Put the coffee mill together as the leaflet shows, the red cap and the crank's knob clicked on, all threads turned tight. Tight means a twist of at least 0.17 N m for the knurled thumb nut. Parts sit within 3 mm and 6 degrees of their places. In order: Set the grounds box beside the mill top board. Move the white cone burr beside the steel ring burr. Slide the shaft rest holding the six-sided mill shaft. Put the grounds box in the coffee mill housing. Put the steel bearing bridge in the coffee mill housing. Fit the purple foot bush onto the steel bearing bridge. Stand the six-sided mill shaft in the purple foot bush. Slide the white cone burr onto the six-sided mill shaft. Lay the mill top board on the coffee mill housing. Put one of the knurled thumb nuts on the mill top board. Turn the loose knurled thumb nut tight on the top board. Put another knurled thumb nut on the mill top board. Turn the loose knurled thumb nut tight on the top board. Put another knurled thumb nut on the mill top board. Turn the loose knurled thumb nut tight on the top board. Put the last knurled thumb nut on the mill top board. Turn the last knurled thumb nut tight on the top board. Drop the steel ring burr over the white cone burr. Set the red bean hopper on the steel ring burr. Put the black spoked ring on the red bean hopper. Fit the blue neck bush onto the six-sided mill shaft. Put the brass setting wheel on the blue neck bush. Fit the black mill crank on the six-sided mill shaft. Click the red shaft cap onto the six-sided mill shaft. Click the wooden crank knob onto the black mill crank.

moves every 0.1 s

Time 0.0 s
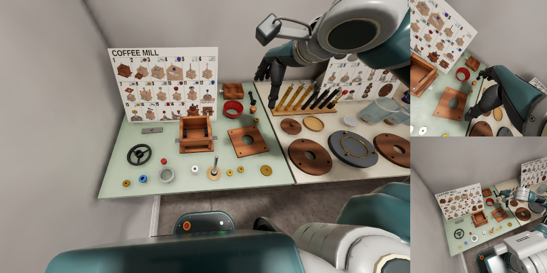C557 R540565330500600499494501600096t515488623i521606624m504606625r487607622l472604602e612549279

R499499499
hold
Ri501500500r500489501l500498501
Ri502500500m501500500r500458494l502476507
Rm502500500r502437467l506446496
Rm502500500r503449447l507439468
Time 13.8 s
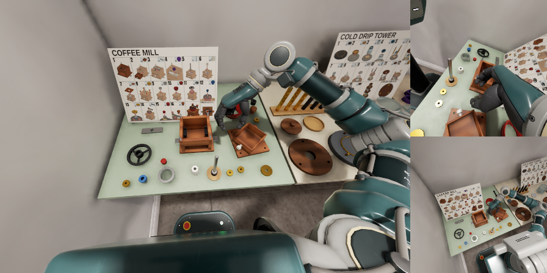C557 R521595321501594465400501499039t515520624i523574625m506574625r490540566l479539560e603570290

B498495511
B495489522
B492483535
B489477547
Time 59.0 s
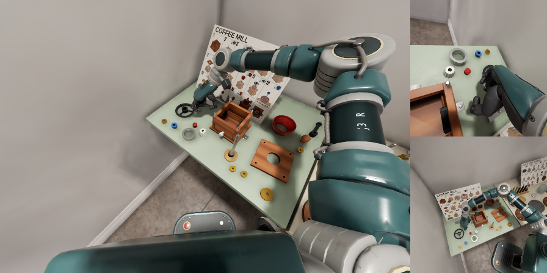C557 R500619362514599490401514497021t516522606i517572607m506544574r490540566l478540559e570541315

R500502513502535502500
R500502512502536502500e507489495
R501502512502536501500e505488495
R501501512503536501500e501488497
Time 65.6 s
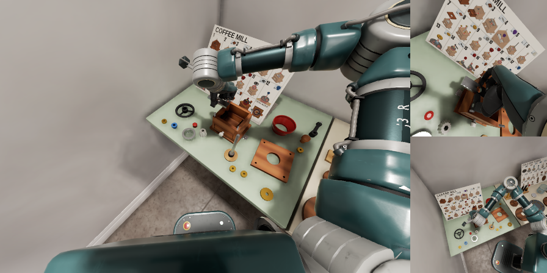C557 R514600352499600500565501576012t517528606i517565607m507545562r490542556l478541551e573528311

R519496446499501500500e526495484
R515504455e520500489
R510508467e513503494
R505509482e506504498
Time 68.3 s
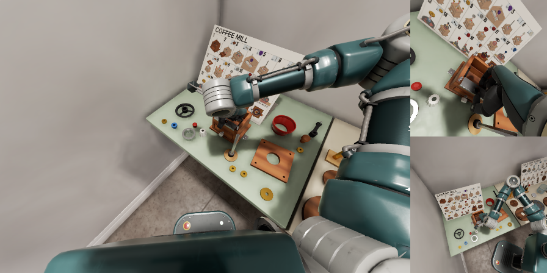C557 R519607335498600498564502576018t517524607i517569608m507545562r490542556l478541551e581531308

R500486499m500498507r500499504l501498505
R500491499m500498508r500497505l500499504e502493496
Rm500500506r500499505
Rt501500500m500501505r500500504l500500502
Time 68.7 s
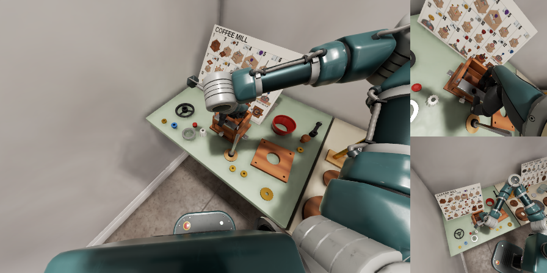C557 R520603335498600498564502577020t516522607i517571608m507543570r490540562l478540555e581528307

Rr500501503
Rr500500501
Rt501498504i500504506m499500505l500500501
Rt501490513i501514515m499504523r500499501
Rt502477516i503526516m498523542l501500501
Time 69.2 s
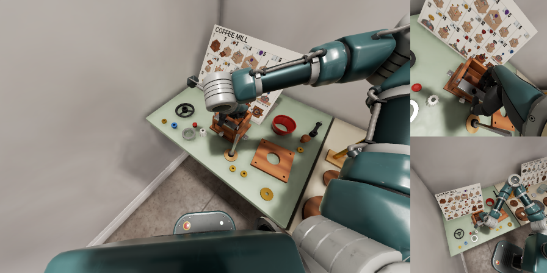C557 R520603335498600498564502576026t518519612i516577615m506543581r490540564l478540557e581528307

Rt498470512i504526510m500554545r500500501l501500501
Rt498477504i506518502m500553528l500500501
Rt497489500i505508499m502540508l500500501
R499499499t499495499m501518500r500500501
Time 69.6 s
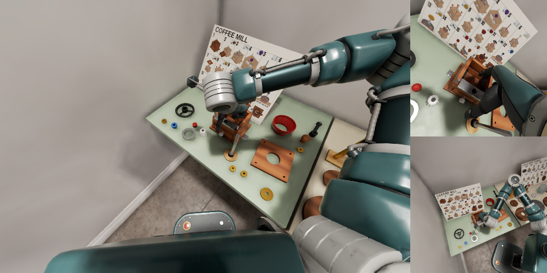C557 R520603335498600498564502576096t516490624i523604625m505599626r490540566l478540558e581528307

hold
Rl500499501
Rt501508502i498501500m498494500
Rt503524502i498496501m498479500
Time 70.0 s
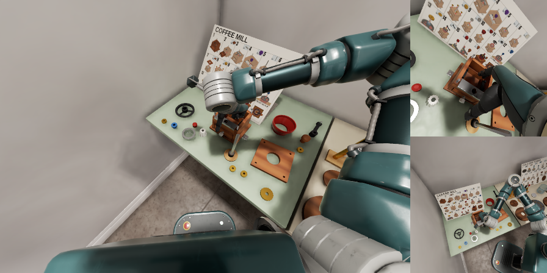C557 R520603335498600498564502576096t516492624i523604625m505603626r490540566l478539560e581528307

Rt504530501i498487503m498474500
Ri499485503m500477500
Ri500487501m500486499
Ri500492500
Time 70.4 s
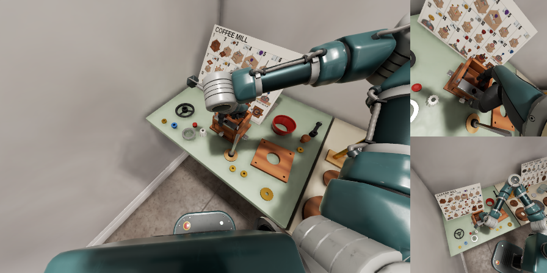C557 R520603335498600498564502576050t520518625i521588628m504577626r490540566l478539560e581528307

Ri500493499
Ri500491499m500499500
Ri500491498
Ri500493498
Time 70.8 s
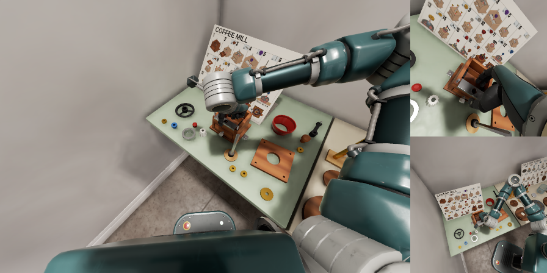C557 R520603335498600498564502576041t520519624i521576626m504574625r490540566l478539560e581528307

hold
hold
R498502499501500499500t495504500i502496500m502496500
R497505500
R497506500501501499500t496504500i502496500m502496500
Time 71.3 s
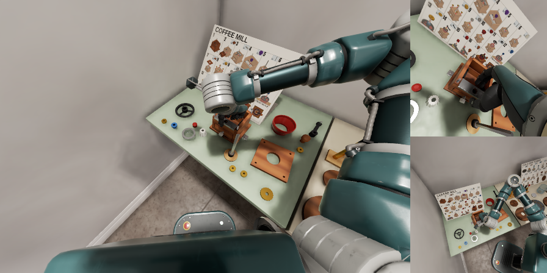C557 R519604335499600499564501576035t516522624i523571625m505571625r490540566l478539560e580528307

R498506500501502499500t499504500i501496500m501496500
Rt500504500i500496500m500495500
Rt500504500i500496500m500495500
R499500499t500505500i500495500m500495500
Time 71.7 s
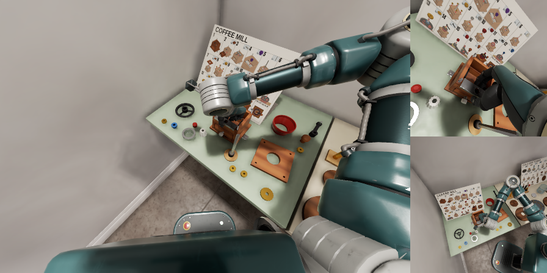C557 R519606335500600500566500575025t515526624i524567625m506566625r490540566l478539560e579529308

Rt500505500i500496500m500501500
Rt500501500i501500500m500499500
Rt500507498i500498499m500496499r500500499l501500499
Rt501513496i499494498m500492497r500500497l501500497
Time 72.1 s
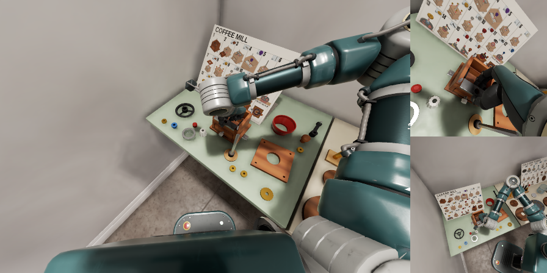C557 R519606335500600500566500575023t515527625i524565625m506565626r490540566l478539560e579529309

Rt502518495i498492498m500491497
R499499499r500500497l501500497
R499496499i499492498m499491497r500500497l501501497
R500493501r500500497
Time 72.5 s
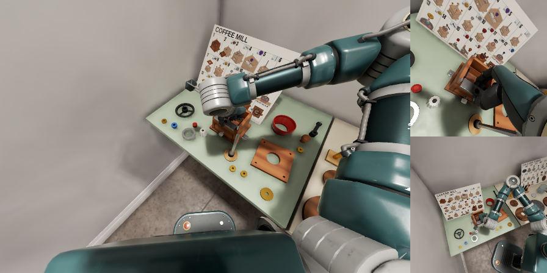C557 R519606335500600500566500575021t515529624i523565625m507565625r490540563l479539556e579529308

R507492509r500500497l500500498
R514492517499499500500t501517495r500500497l500500498
R519495522
R518497522
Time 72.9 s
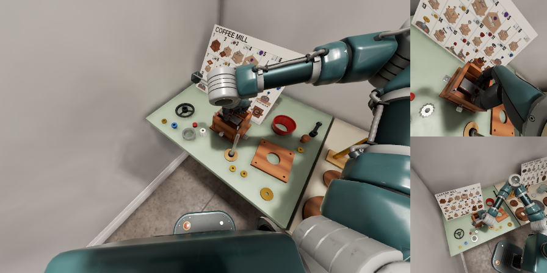C557 R524603341500600499565501576021t516528624i524565625m506564625r490540559l479540553e584529305

R512501515r500501498l500501499
R505503508501500499500
R501503502
R500501500r499501499l500501499
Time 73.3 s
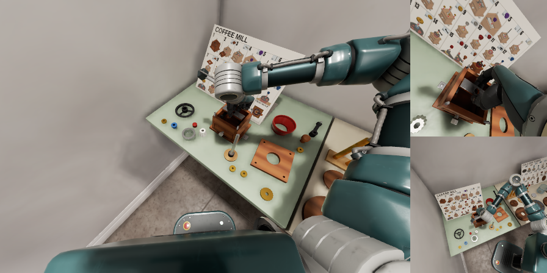C557 R527604346501600499565500576021t516528624i524565625m506564625r491540557l479541552e586530304

hold
hold
Rr500502499
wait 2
R499500499500498501500
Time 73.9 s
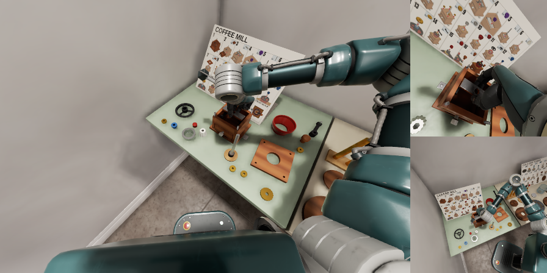C557 R528605346501600499565500576021t516528624i524565625m506564625r490543556l478541551e586531304

R499501498500497502500e505499496
hold
R499501499
R499502499
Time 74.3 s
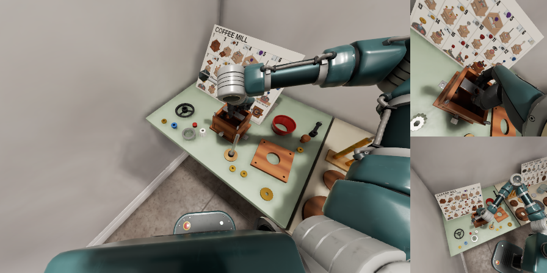C557 R528605346499600499563502578021t516528624i524565625m506564625r490543556l478541551e587530303

R499503499
R499503499
R499503499
hold
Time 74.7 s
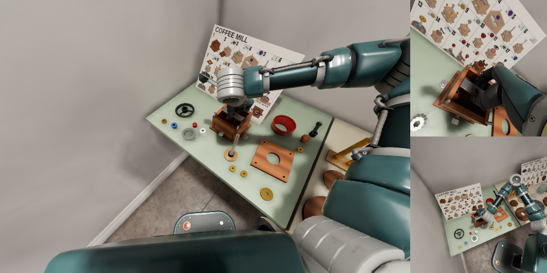C557 R528607346499600499563502578021t516528624i524565625m506564625r490543556l478541551e587531304

hold
hold
R499503498505500495500
R498507498510500491500
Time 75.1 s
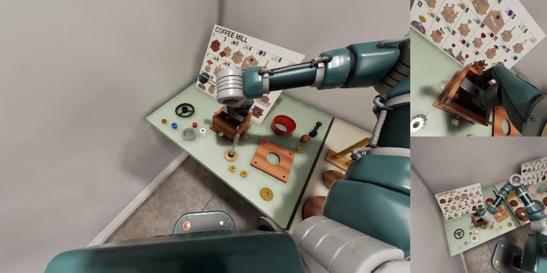C557 R528608346501600501563498578021t516528624i524565625m506564625r490543556l478541551e586531305

R497509498510499492500
R498507498507500494500t500517495
R500504498504500497500
R499503498
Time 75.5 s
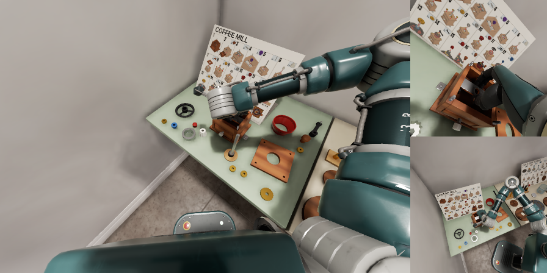C557 R528611346510599512562485577021t515528624i524565625m506564625r490543556l478541551e581533308

R498501498
R497501497499500500500
R498500498495500504500
R500501500491500508500
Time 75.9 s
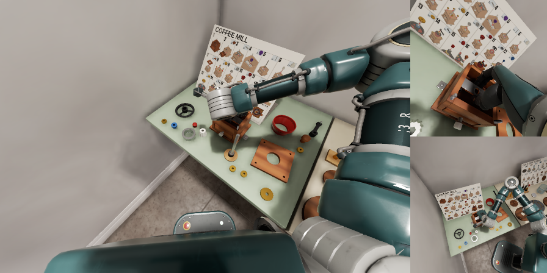C557 R527612345508599510562487577021t515529624i524565625m506565626r490543556l478541551e582533308

R501502500490500508500
R500503500492500506500
R500503500
R500503500t501515495i498490497m500490496e504499498
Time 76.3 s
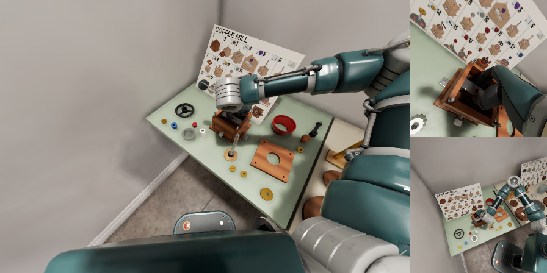C557 R527613345499600499563501578021t515529624i524565625m506565626r490543556l478541551e586535305

hold
hold
hold
Rt500508498i500495499m500495498
Rt500501500i500501500m500501500
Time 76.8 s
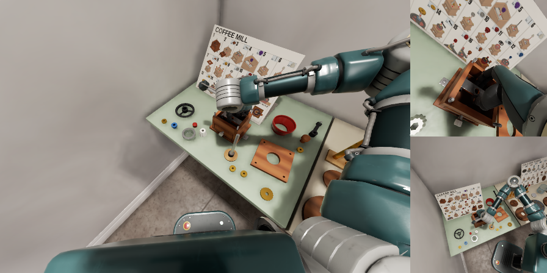C557 R528613346500600500563501578021t515528624i523565625m506564626r490543556l478541551e586534306

R499499500t500499500
R499497500t500499500i500502500m500502500
R499492500t500498500i500502500m500503500
R499487500t500498500i500503500m500504500
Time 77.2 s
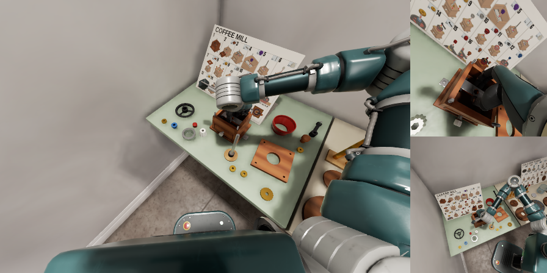C557 R528612346500600499563501578026t515526624i523568626m506567626r490543556l478541551e586534305

R499481499t500496500i500503500m500506500r500499502l500500502
R499477498500500501500t500497500m500503499r500498506l500499503
R499481499r500499505l501498506
R499490499
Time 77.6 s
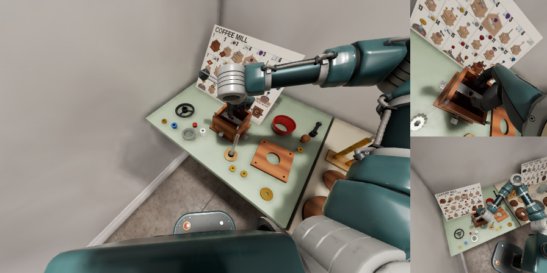C557 R528604346499600499563501578032t515523624i523570626m506571625r490541561l479540556e587531303

Rr500500502l500500503
Rr500500502l500500502
R499499499r500500502l500500502
Rr500500502
Rr500500502
hold
Rr500499501
Rr500499501
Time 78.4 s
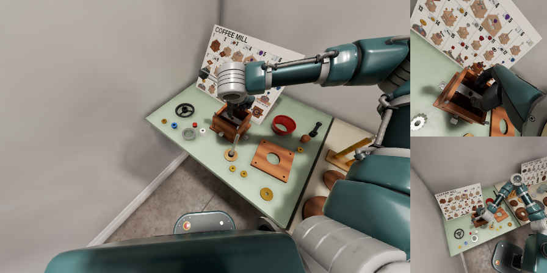C557 R527604346499600499563501578033t515523624i523570626m506571625r490541565l478539559e587530303

R501498498
R511491494500499500500
R524482490500497499500e525493476
R539475487499492498500
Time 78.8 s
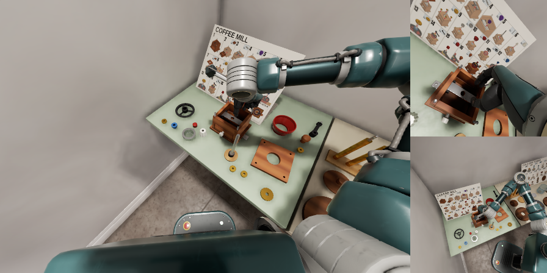C557 R532600344499600499562501579033t515523624i523570626m506571625r490540566l478539559e593529298

R550474487498486497500
R558479491498480497500
R561485496498477496500
R561493501498474494500
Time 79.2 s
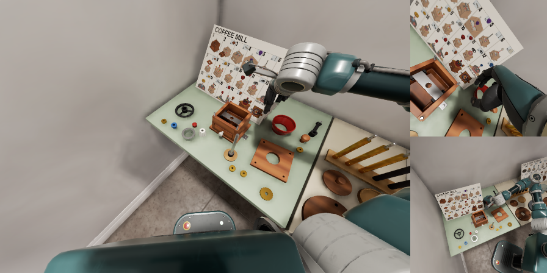C557 R558591341504600496536502593033t515523624i523570626m506571625r490540566l478539559e613536274

R561500506499472494500
R560507511499471493500
R559511516500470493500
R555516522501468493500
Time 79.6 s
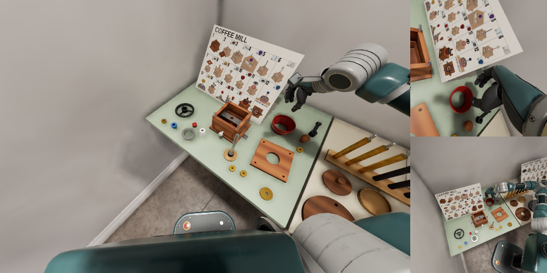C557 R583595347513599499495502600033t515523624i523570626m506571625r490540566l478539559e621550254

R552520527502468493500
R545524534503468493500
R538526540503468493500
R527527546504469494500
